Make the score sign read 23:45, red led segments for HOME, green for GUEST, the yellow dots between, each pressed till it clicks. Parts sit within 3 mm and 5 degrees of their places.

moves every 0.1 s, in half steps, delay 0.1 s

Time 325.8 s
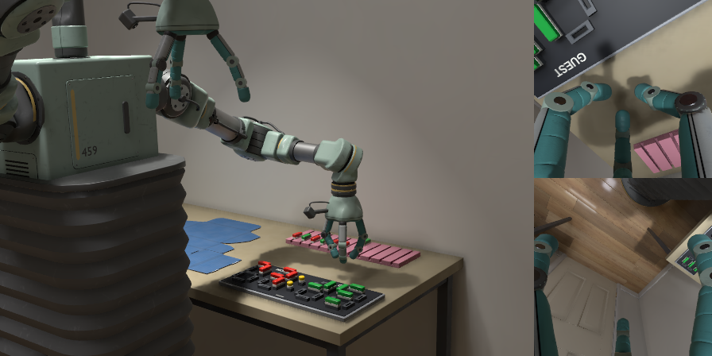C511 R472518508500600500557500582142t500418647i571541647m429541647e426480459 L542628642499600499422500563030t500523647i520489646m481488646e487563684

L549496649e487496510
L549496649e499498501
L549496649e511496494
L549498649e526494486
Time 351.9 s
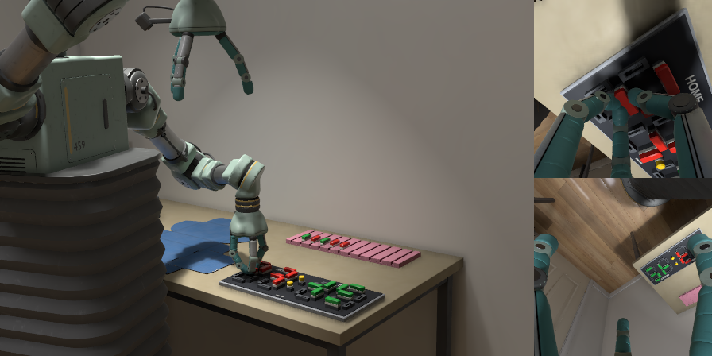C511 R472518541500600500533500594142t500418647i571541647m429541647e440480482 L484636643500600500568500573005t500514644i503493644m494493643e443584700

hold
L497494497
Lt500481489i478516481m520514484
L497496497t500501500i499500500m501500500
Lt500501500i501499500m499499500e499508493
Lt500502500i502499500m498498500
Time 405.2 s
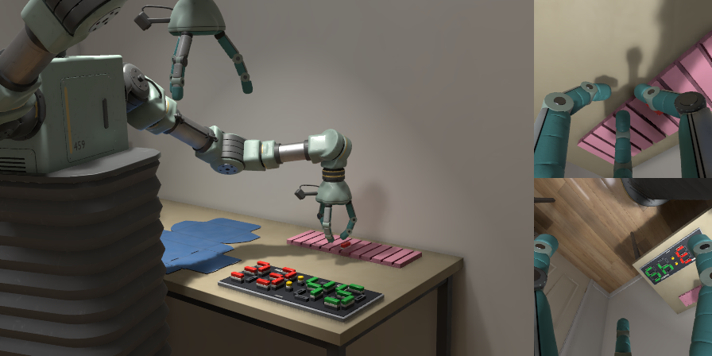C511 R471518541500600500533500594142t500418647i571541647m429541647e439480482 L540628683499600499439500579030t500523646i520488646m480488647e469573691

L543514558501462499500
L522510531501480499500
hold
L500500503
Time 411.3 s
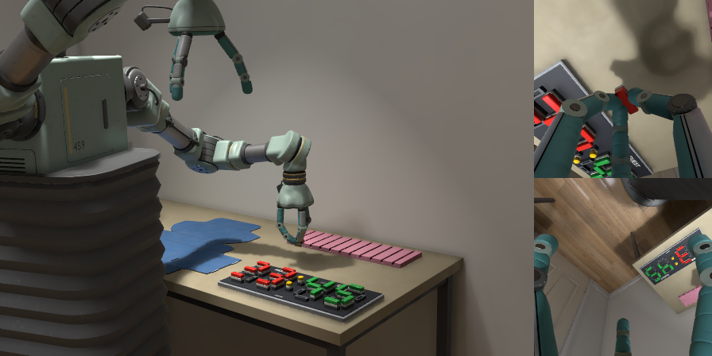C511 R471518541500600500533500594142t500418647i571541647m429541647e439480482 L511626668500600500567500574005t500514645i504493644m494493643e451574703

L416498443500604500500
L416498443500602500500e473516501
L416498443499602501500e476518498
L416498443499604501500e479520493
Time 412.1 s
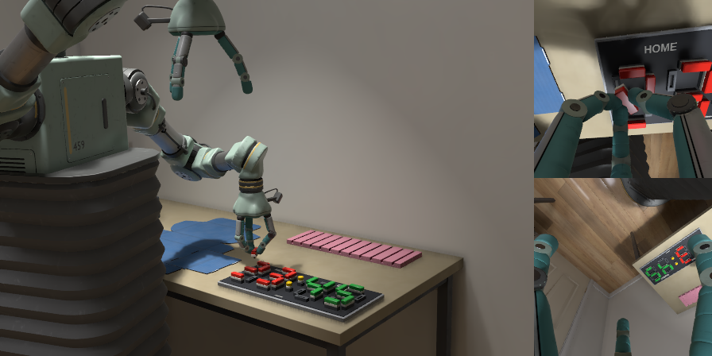C511 R471518541500600500533500594142t500418647i571541647m429541647e439480482 L484626649500600500594500466005t500514645i504493644m494493643e442579704

L444508460500570500500e487528482
L462512476500544500500e486526483
L479512487
L490508496
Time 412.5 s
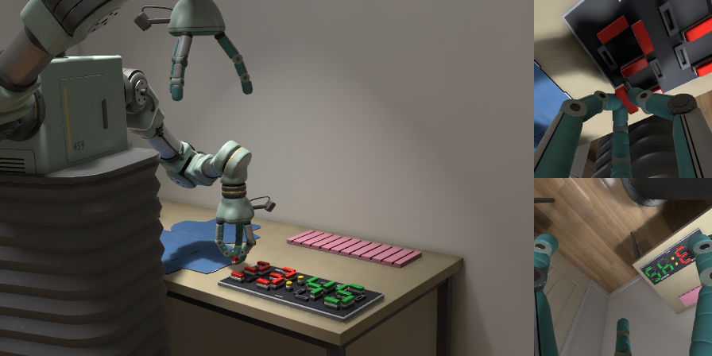C511 R471518541500600500533500594142t500418647i571541647m429541647e440481482 L476628643500600500575500434005t500514645i504493644m494493643e439583701

L496504499500502500500
hold
hold
hold
hold
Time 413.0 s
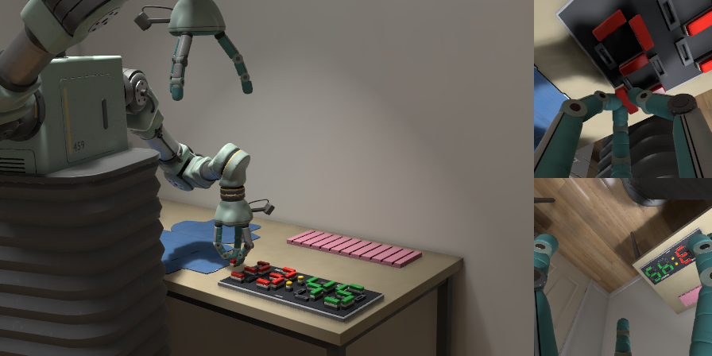C511 R471518541500600500533500594142t500418647i571541647m429541647e439480482 L475629643500600500574500432005t500514645i504493644m494493643e438585701

hold
L500498500
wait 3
L499506499500496500500
L496516499500494500500
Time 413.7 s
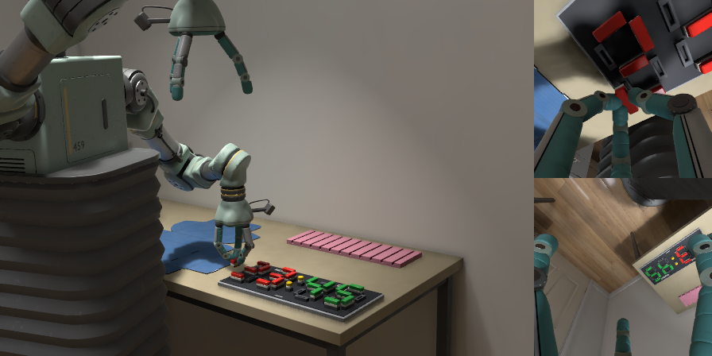C511 R471518541500600500533500594142t500418647i571541647m429541647e439481482 L475629643500600500574500432005t500514645i504493644m494493643e438585701

L496522499
L496520499
L497516497
L497514497
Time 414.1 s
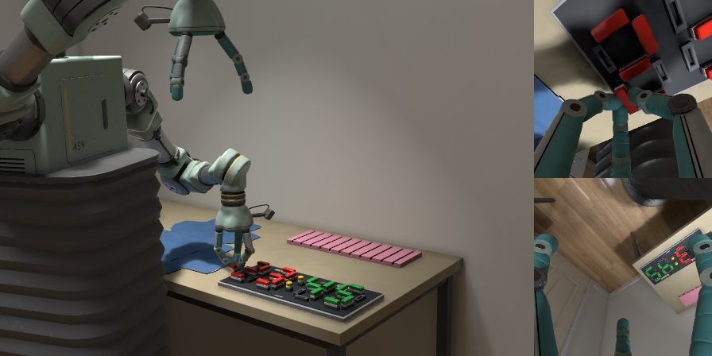C511 R471518541500600500533500594142t500418647i571541647m429541647e439481482 L475633643500600500575500434005t500514645i504493644m494493643e435587699

L497512497
L497510500
L497506500
L497502500
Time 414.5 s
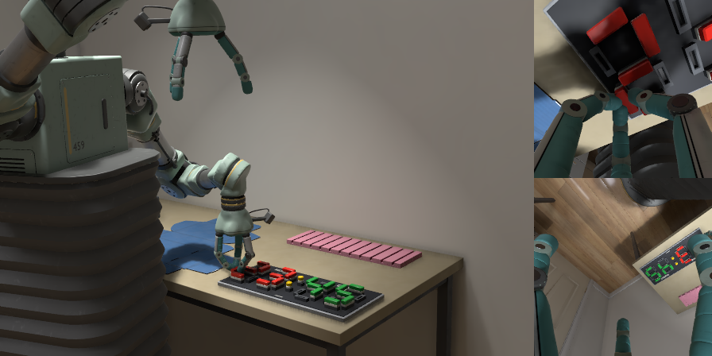C511 R471518541500600500533500594142t500418647i571541647m429541647e439481482 L475635643500600500575500434005t500514645i504493644m494493643e434589698

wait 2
L499508499e492512489
L499518499e483520480
L497528500
L497536500
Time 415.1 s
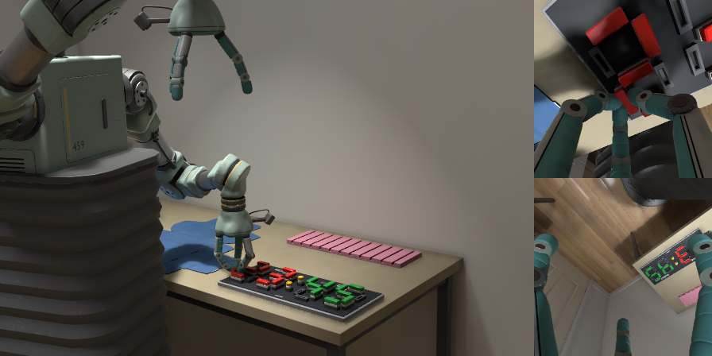C511 R471518541500600500533500594142t500418647i571541647m429541647e440480482 L475636643500600500575500434005t500514645i504492643m495493643e433590697

L496536501
L496530501
L496516501t500467476
L496502501
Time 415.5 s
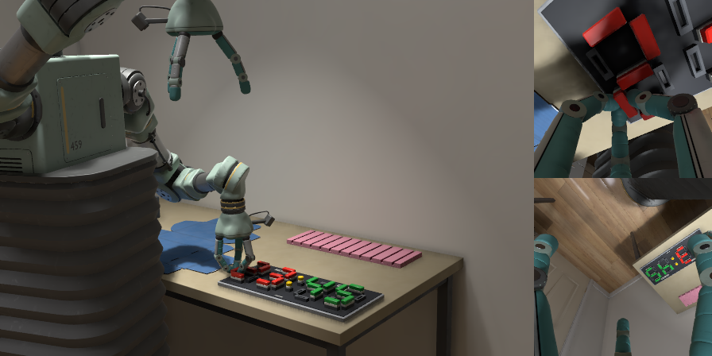C511 R470518540500600500533500594142t500418647i571541647m429541647e440481482 L475637643501600500575499434005t500512643i504492643m495492642e431592696

L496496501
L496492501
L496490501t500467475
hold
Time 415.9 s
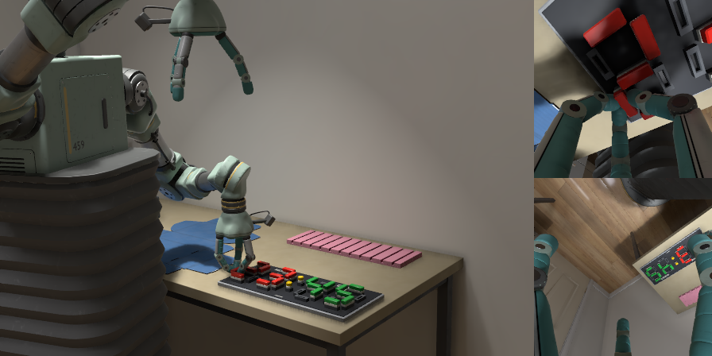C511 R472518541500600500533500594142t500418647i571541647m429541647e440481482 L476637643500600500575500434005t500513644i504492644m495492643e432590697

hold
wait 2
L497496500t500481489i479516482m520515483
Lt500501500i499500500m501500500e500506494
Lt500501500i501499500m499499500
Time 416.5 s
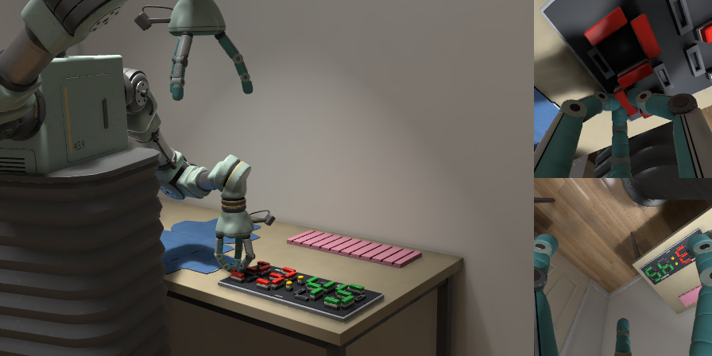C511 R471518541500600500533500594142t500418647i571541647m429541647e440480482 L475636643500600500575500434005t500513644i504492644m495492643e433590697

L496494499t500502500i502499500m498499500
L497480500t500502499i502499499m498499499
L499462501t500508500i511495500m491496501
L500440508t500520501i520492501m482492502
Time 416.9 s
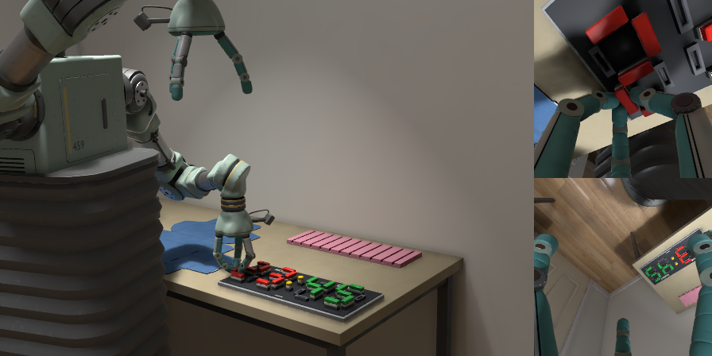C511 R471518541500600500533500594142t500418647i571541647m429541647e440480482 L475635643500600500575500434012t500518645i507490645m492491644e433590697

L503426520t500521502i523491502m479491503e546436544
L507416544t500512501i517494502m483493502e535420555
L512412567i510497501e515408567
L516412591e492400572
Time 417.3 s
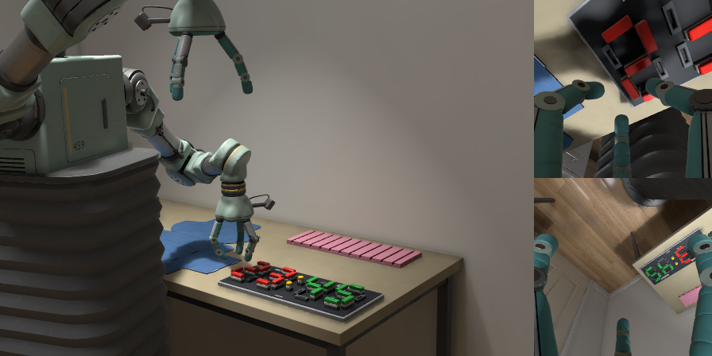C511 R471518541500600500533500594142t500418647i571541647m429541647e440480482 L476625646500600500575500434053t500538646i528482646m472482646e439581704

L519414605m498500500e474404568
L521422606e464420555
L519430596m499500500e464438541
L515442572e476456527
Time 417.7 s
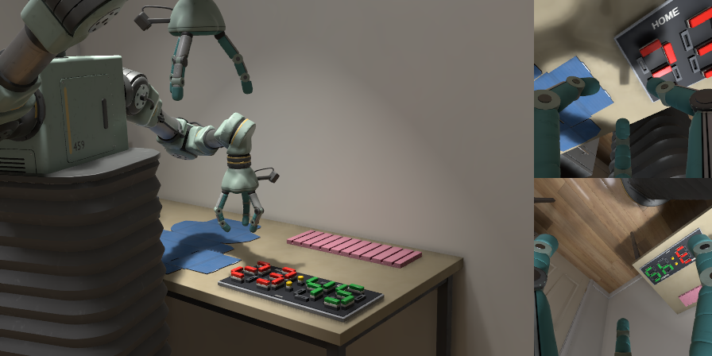C511 R471518541500600500533500594142t500418647i571541647m429541647e439481482 L479612662500600500575500434058t500538646i532481647m468481647e436565715

L510454550
L504472527
hold
hold
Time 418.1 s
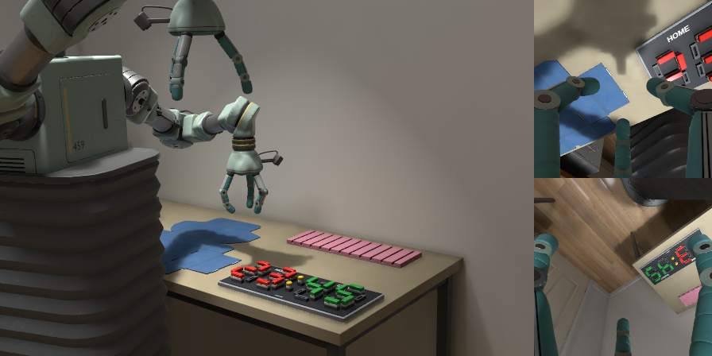C511 R471518541500600500533500594142t500418647i571541647m429541647e439481482 L482604672500600500575500434059t500538646i532481647m468481647e432559719

hold
hold
hold
hold
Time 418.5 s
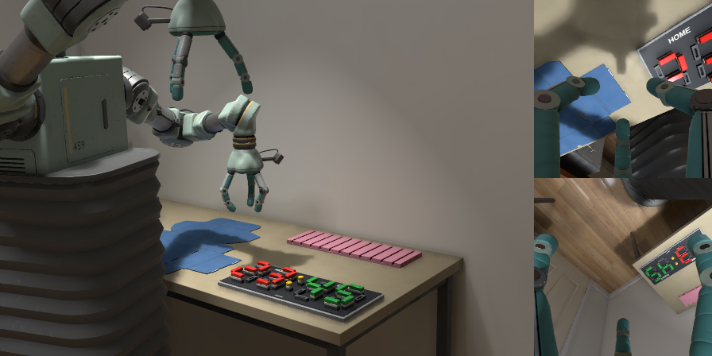C511 R471518541500600500533500594142t500418647i571541647m429541647e439481482 L482603672500600500575500434059t500538646i532481647m468481647e432559719

hold
hold
hold
hold
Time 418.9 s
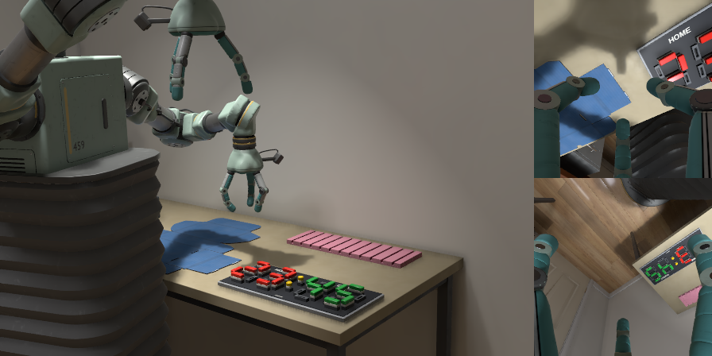C511 R471518541500600500533500594142t500418647i571541647m429541647e439481482 L482603672500600500575500434059t500538646i532481647m468481647e432559719

done
